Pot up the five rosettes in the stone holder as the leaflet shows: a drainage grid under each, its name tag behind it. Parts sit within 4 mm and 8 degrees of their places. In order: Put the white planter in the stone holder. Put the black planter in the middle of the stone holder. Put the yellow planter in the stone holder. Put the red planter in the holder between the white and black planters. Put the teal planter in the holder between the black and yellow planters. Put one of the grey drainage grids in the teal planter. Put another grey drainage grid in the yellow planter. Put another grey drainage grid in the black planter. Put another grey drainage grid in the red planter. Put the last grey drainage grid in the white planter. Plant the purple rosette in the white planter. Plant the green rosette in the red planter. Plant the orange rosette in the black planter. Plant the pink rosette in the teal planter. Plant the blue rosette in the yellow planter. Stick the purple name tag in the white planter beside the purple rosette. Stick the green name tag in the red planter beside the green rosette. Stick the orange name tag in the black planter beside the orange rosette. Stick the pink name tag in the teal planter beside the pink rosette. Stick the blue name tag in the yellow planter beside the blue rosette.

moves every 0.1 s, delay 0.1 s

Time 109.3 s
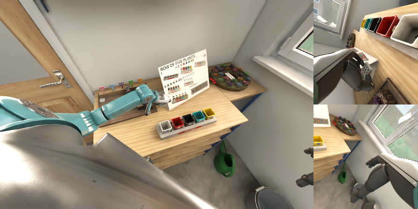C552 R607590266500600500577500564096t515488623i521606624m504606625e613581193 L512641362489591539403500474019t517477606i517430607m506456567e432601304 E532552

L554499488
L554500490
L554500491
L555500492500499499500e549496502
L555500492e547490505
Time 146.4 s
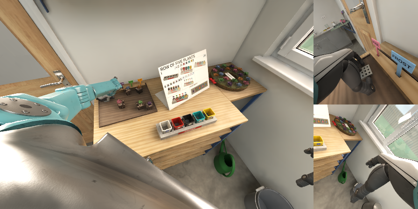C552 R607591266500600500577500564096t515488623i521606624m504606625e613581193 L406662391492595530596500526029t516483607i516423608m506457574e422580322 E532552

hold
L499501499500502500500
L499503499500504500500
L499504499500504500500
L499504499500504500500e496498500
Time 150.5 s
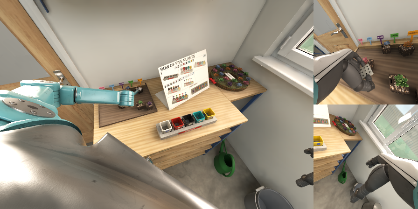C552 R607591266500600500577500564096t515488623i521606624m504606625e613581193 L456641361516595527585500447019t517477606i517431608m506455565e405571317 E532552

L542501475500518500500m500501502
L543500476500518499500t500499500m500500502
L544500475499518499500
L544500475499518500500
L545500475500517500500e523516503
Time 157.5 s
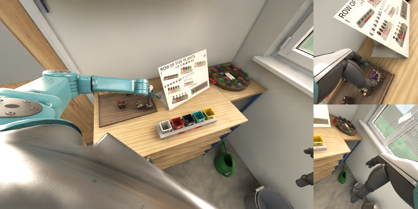C552 R607591266500600500577500564096t515488623i521606624m504606625e613581193 L488636370500600500489500401048t516487624i521424626m504424625e417567327 E532552

Lt500498500i500499500m501500500
L500501500t500498500i500501500m500501500
Lt500499500i500499500m500499500
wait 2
L499509499
L499517499500499500500
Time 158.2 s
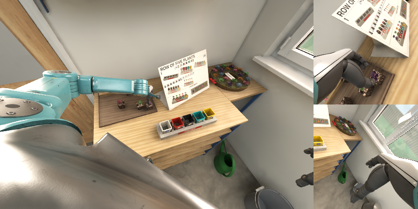C552 R607591266500600500577500564096t515488623i521606624m504606625e613581193 L488637371500600500488500401045t516483624i521424625m504423625e417568327 E532552

L499521499
L499520500
L499517499
L500512499e504503501
L500506500
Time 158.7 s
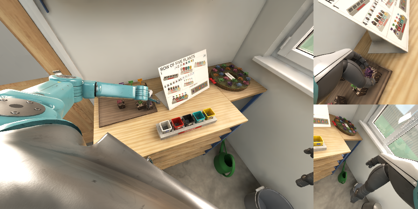C552 R607591266500600500577500564096t515488623i521606624m504606625e613581193 L488647370500600500489500401045t516483624i521424625m504423625e419572326 E532552

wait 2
L500500500
Lt499497500i500503500m500503500
Lt499495500i500505500m500505500
Lt500495500i500505500m500505500
Lt500495500i500505500m500505500
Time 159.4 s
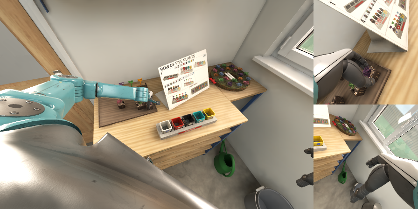C552 R607590266500600500577500564096t515488623i521606624m504606625e613581193 L488648370500600500489500401038t515480624i521428625m504427625e419572326 E532552

Lt500496500i500505500m500505500
Lt500496500i500505500m500505500
Lt500496500i500505500m500505500
Lt500495500i500505500m500505500
Lt500495500i500506500m500505500
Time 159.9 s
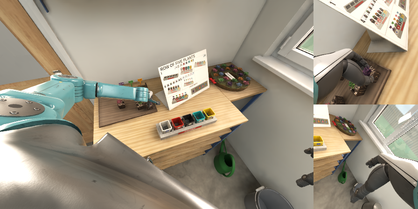C552 R607590266500600500577500564096t515488623i521606624m504606625e613581193 L488648370500600500489500401025t515474625i521435626m504435625e419572326 E532552

Lt500500499i500506500m500505500
Lt500501500i500501500m500505500
Li500500499m500505500
Lm500505500
Lm500505500
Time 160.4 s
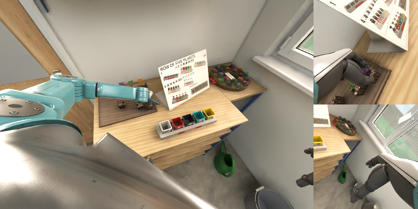C552 R607590266500600500577500564096t515488623i521606624m504606625e613581193 L488648370500600500489500401021t515475625i521437626m504442625e419572326 E532552

Lm500505500
Lt500495499m500501499
Lt500491498i500503499
Lt501487497i500506498m500502498
Lt501488497i500507498m500504498
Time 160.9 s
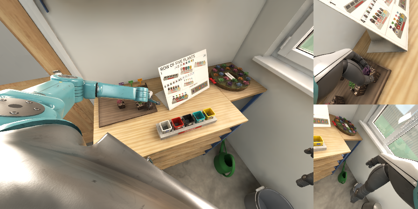C552 R607590266500600500577500564096t515488623i521606624m504606625e613581193 L488648370500600500489500401016t515472624i521437625m504445625e419572326 E532552

hold
hold
L500489500
L500478500
L500465500
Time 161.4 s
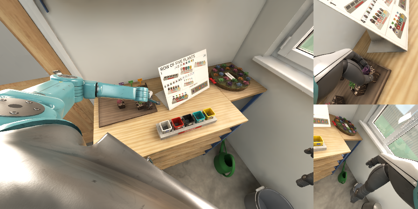C552 R607590266500600500577500564096t515488623i521606624m504606625e613581193 L488645370500600500489500401015t515471624i521438625m504445625e418570326 E532552

L502458497500499500500
L506455490
L512459481500498501500
L520472470500498501500e512498507
L525485461500498500500e520506507
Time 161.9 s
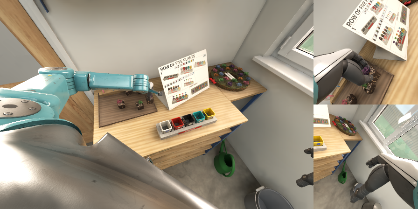C552 R607590266500600500577500564096t515488623i521606624m504606625e613581193 L491624364500600501491501400015t515471624i521438625m504445625e418564329 E532552

L527494457500497500500
L527498457
L528500456500498500500
L527501456500498500500
L527504457500498500500e540520497
